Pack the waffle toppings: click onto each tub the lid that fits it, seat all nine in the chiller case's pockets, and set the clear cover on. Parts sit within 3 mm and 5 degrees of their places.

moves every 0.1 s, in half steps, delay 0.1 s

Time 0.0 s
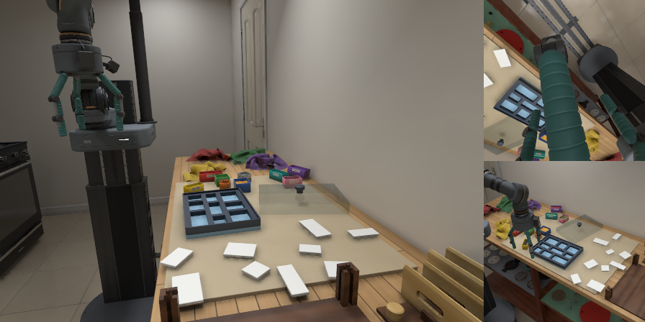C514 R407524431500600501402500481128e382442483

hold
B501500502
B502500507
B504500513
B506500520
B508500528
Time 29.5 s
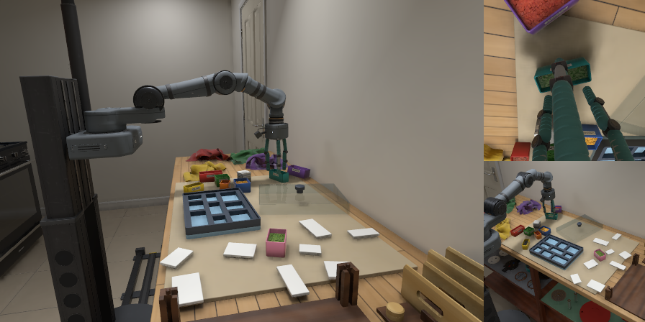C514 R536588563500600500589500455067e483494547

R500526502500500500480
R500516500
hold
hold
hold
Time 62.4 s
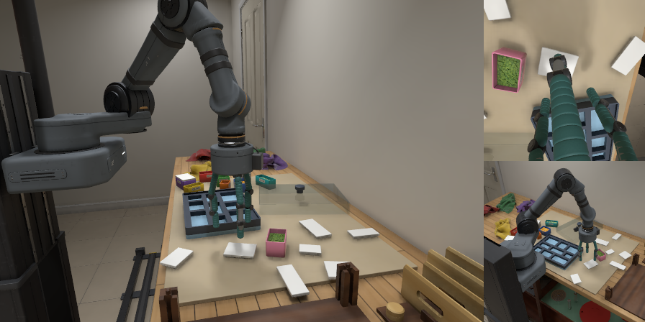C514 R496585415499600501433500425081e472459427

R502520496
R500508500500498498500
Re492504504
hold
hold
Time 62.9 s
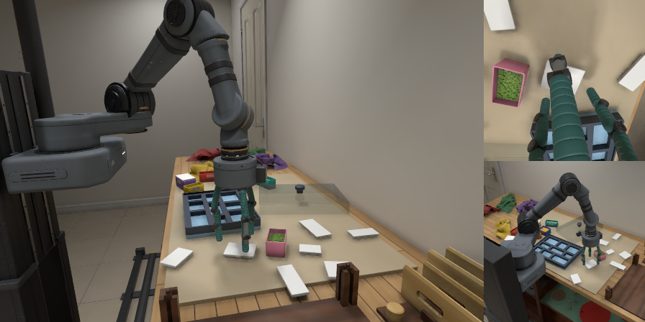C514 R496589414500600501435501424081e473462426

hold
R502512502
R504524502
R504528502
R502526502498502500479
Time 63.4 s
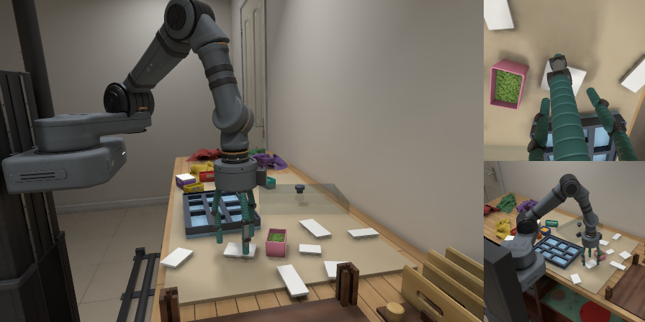C514 R497592414500600500435500424081e475465426

R502516500
R500506500500500500500
hold
R500500500
hold
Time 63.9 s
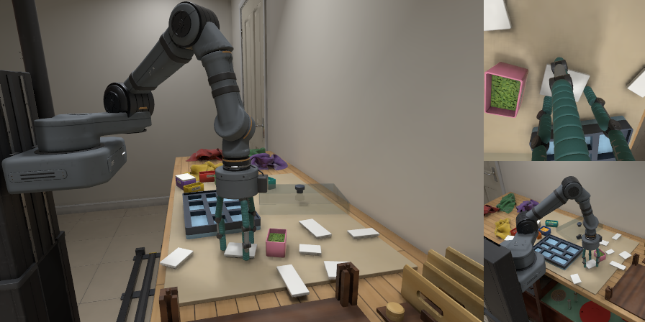C514 R497595414500600500435500424068e476466426

hold
R500482500500502500500
R500462504500506500500
R498440522500516500500
R495426544500524500500
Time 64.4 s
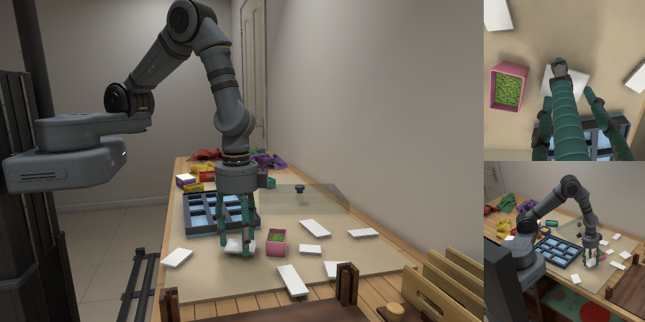C514 R497591415500600500433500425068e474463427

R493430570500528500500
R492444590500530502500
R492460604502530502500
R494472610502530500500
R492480610502530500500
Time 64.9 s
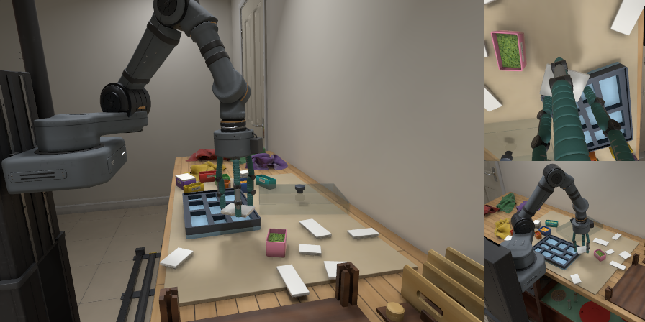C514 R495573437500600500415500448068e462450449

R492486610502530500500
R492490610502530500500
R492494612502530500500
R492498612500530500500
R492500612500530500500
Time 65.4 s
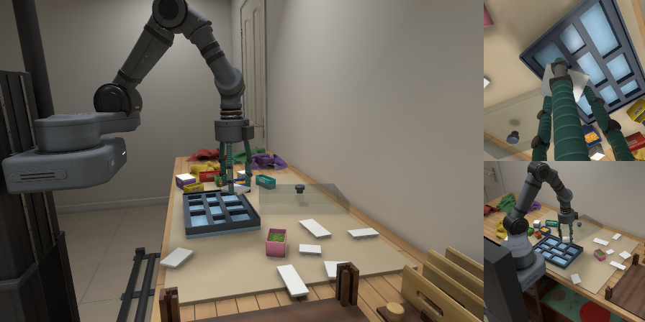C514 R493570468500600500403500474068e456450468

R492502612502530498500
R492502612502530498500
R492504610502530500500
R492506612502530500500
R492510612502530498500
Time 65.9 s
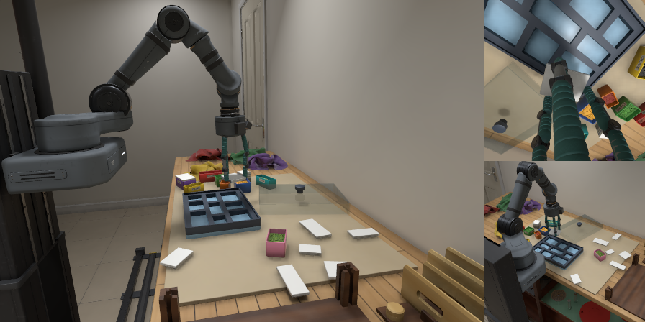C514 R490571498499600499400499502068e452455486

R492514610502530498500
R492520602502530500500
R494528592502528500500
R497530562504520498500
R497528532504512498500
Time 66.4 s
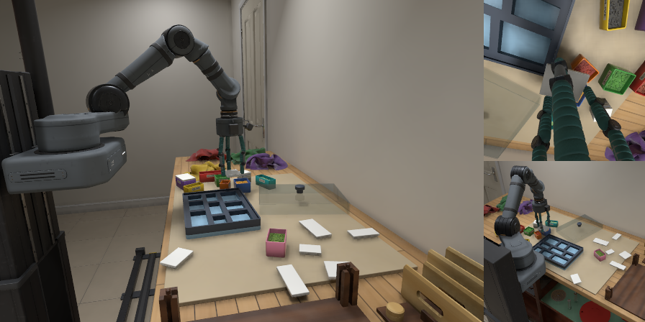C514 R488577525499600499404500529068e451465501

R500516510
R502506502500502500500
hold
hold
hold
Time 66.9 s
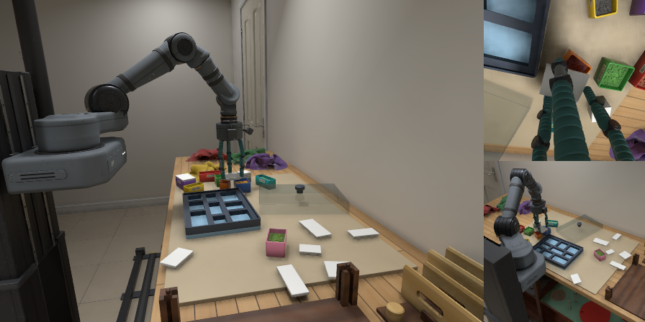C514 R488580528500600500406500533068e452467503

R512500506
R526500513500502500500
R540502519
R544506523502502500500
R532514519
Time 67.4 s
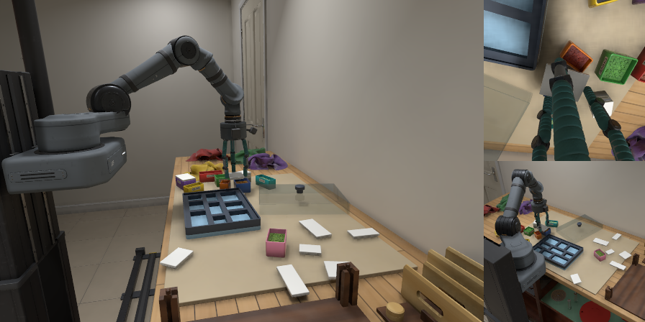C514 R494580531500600499406500534068e457472504

R518522510
R506520504
R502514502
R500510500
R500510500
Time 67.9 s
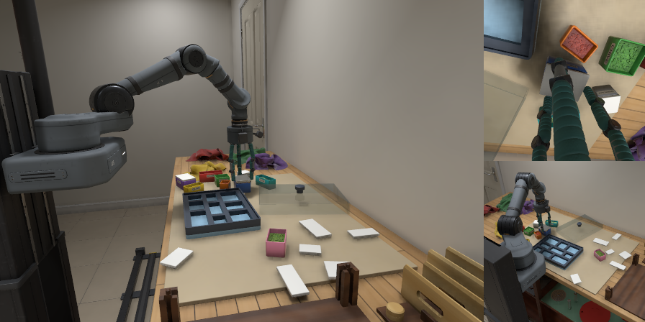C514 R497585533500600500406500534068e459475505

hold
hold
R500510500
R500516500
R500522500
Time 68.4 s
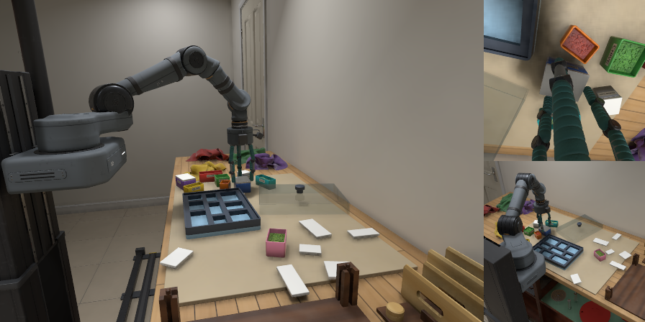C514 R498586533500600500406500534068e460476506

R500526500
R500532500
R500536498
hold
R500536500
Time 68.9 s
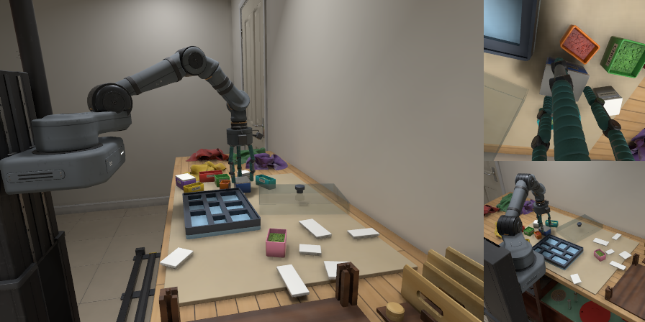C514 R497586533501600500406501534068e460477506

hold
hold
R500520498
R500506498500500502510
R500502498
